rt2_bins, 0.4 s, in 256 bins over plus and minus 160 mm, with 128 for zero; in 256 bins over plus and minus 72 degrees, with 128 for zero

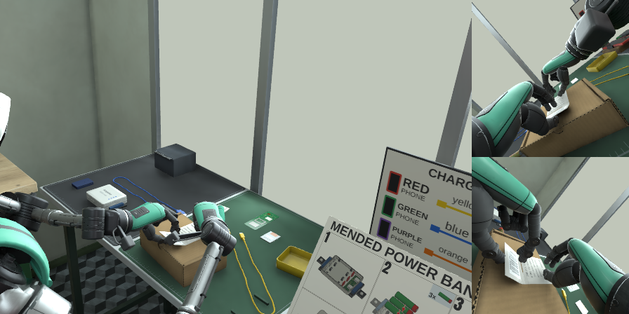R 597 -7 85, 28 53 -80, 37 71 60, 9, tips 15 37 124, 23 61 126, 6 61 126, -10 40 66, -21 39 60. L 510 4 87, 57 2 -82, -82 -2 -57, 17, tips 15 -29 124, 24 -60 125, 6 -60 125, -10 -41 61, -21 -40 55. Base. Camera -6 -848 751, 59 70 -40, 77 -63 5

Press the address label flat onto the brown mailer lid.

0 128 128 128 128 128 128 165 128 124 128 128 128 128 128 128 128 128 128 128 128 128 128 122 128 128 127 146 126 206 128 128 129 128 128 128 128 128 128 128 128 130 128 128 130 128 128 128
